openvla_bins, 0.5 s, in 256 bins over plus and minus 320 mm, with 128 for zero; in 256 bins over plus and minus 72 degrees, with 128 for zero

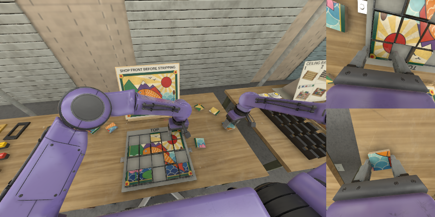R 409 99 672, 0 66 75, -95 23 -21, 55. L 77 140 628, 0 66 75, -99 10 -9, 70. Base. Camera 605, 0 -66 -75

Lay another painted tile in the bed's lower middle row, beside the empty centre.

86 135 110 128 87 80 125 81 129 120 128 148 150 190 128 128 128
